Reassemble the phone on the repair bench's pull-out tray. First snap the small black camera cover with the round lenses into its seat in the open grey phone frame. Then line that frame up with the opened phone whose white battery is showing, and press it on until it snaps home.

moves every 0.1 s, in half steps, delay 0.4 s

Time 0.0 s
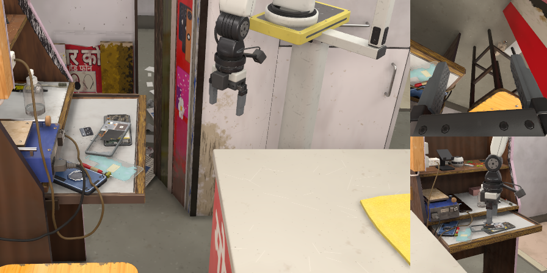C532 R520657534500600502577501436068

hold
R488502508500506500500
R467504523500516500500
R442510542500530500500
R420516559500542500500
R405520570500550500500
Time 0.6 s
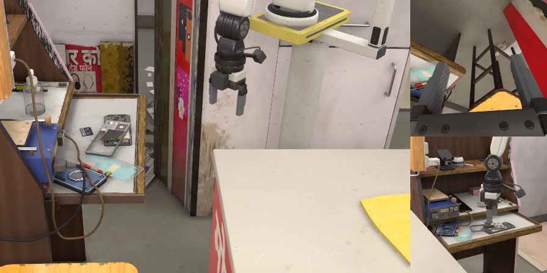C532 R520658534500600502576501436068

R396522575500554500500
R393526578500556500500
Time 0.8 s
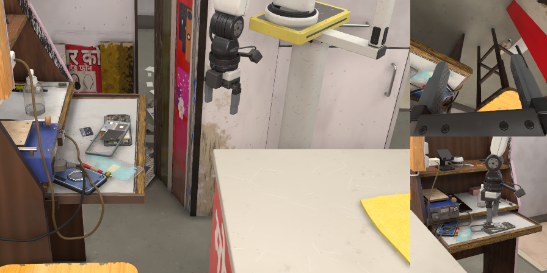C532 R516658537500600502572501430068

R391530579501556502500
R393534578503556501500
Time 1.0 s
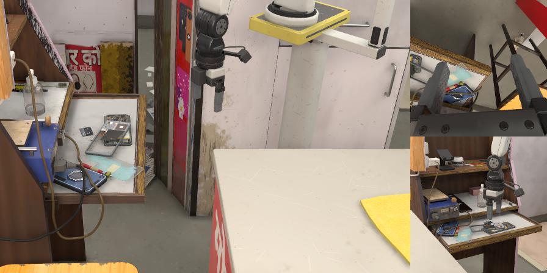C532 R507660543500600502559501419068

R396536575502556499500
R411534564500546500500
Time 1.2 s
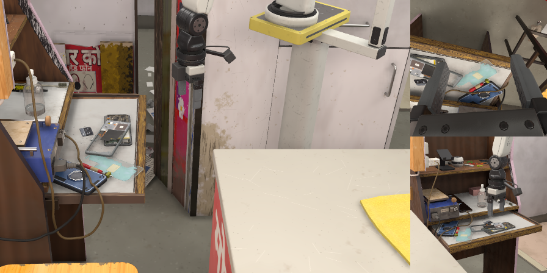C532 R496662551501600501542501409068

R435526548501534502500
R462516527501520502500
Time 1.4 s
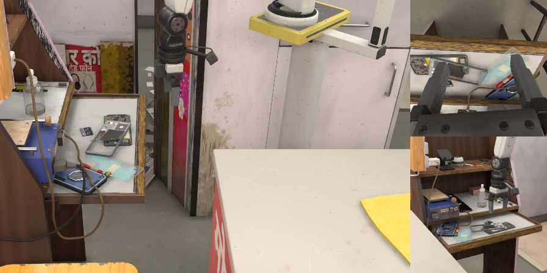C532 R485666559501600501523501403068

R485506511
R496502501
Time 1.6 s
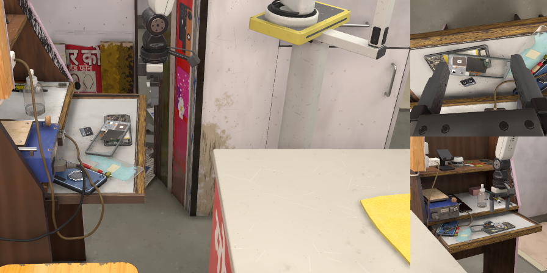C532 R474669566502600501504501400068

hold
hold
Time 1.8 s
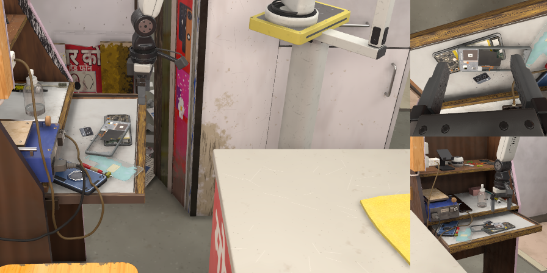C532 R469672571501600501493501400068

hold
R498500501500502500472
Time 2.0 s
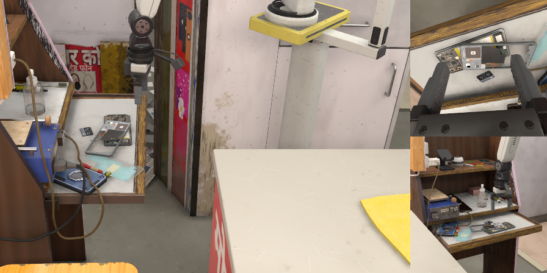C532 R467672571501600501491501400068

R482506504500514500500
R462514506500530500500
R437522507500548500500
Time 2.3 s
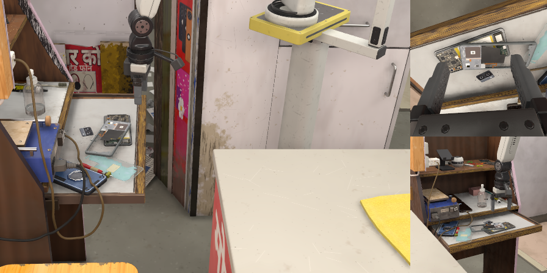C532 R467672571501600501491501400068

R421530508500562500500
R411538510500570500500
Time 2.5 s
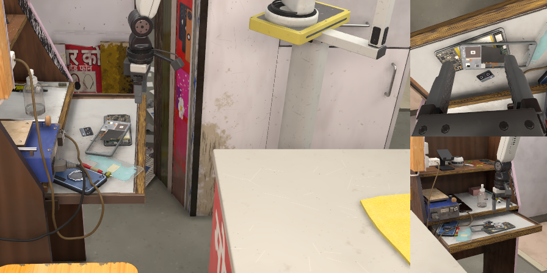C532 R467672571501600501490501401044

R407546511500574500500
R409554510500578500500
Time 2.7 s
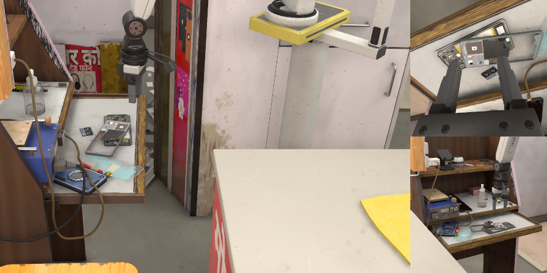C532 R462674572501600501477501403040

R414560508500576500500
R431566507501566502500
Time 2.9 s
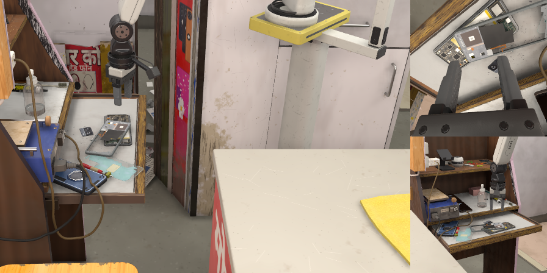C532 R453678573502600501455501411040

R449566506501554502500
R471556503500532500500
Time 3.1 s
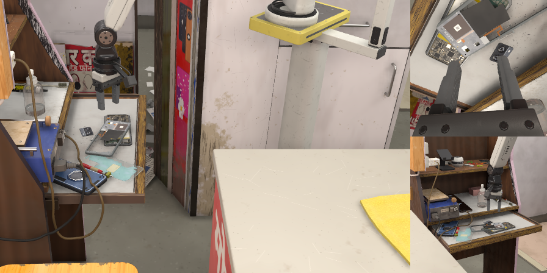C532 R443683574502600500433502426040

R486540502
R496522501
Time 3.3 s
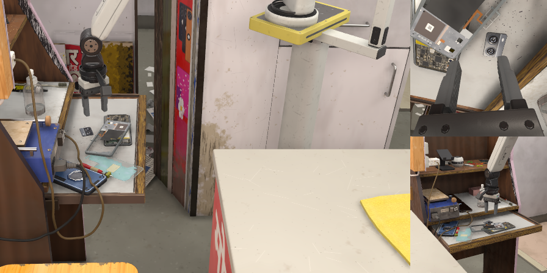C532 R434689575502600500415502447040

hold
hold
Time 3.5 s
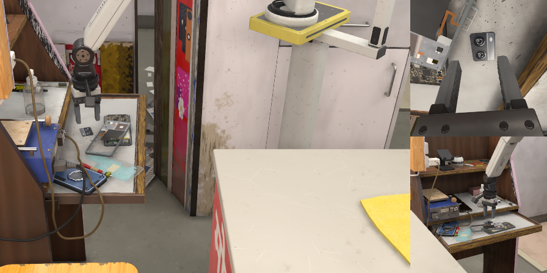C532 R430696575502600500407502462040

hold
R499502498
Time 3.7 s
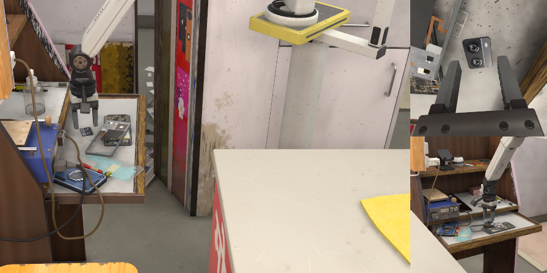C532 R429700575503600500407502464040

R499506496501498502500
R501510496
R501510497500498500500
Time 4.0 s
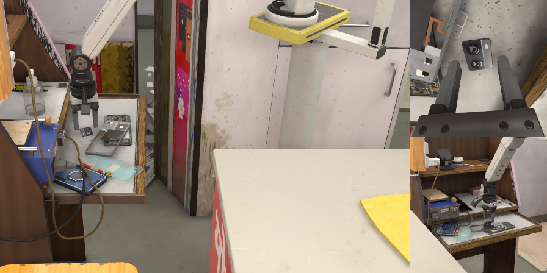C532 R429700575502600500407502464040

R502510499
R500508500
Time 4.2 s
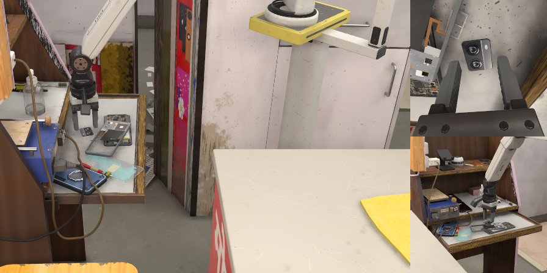C532 R429700575502600500407502464040

R500506500
R500504500
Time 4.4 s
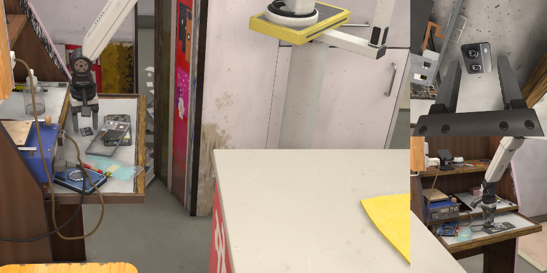C532 R429701575501600500407501463040

hold
hold
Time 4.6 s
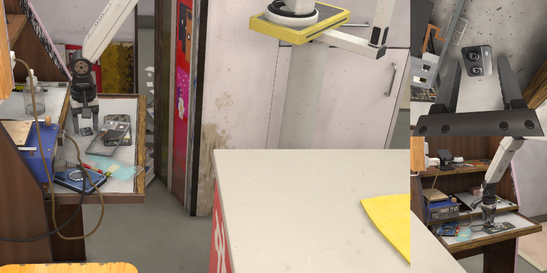C532 R429702575502600500407502463040

hold
R500500500
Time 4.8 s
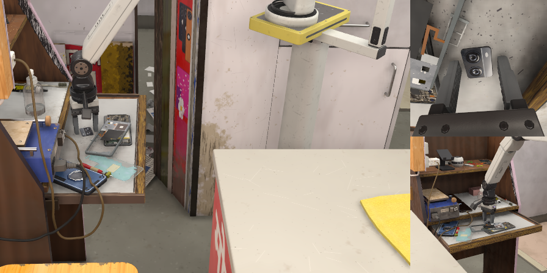C532 R429703575502600500407502463040

R500498500
hold
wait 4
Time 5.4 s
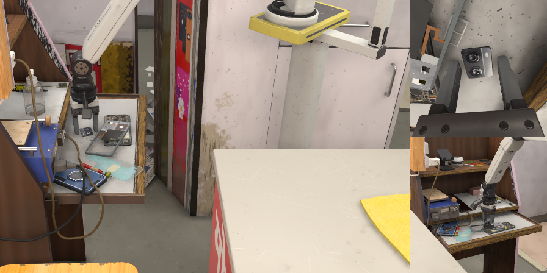C532 R429703575502600500407501463040

R500500500500500500495
hold
R500500500500500500495
hold
R500500500500500500495
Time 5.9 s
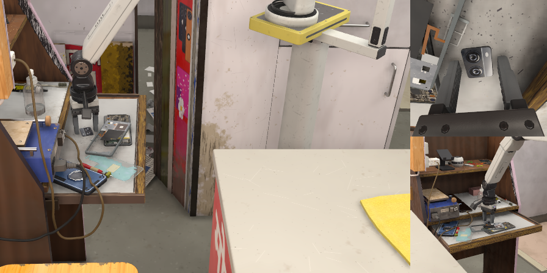C532 R429703575502600500407502463040

hold
hold
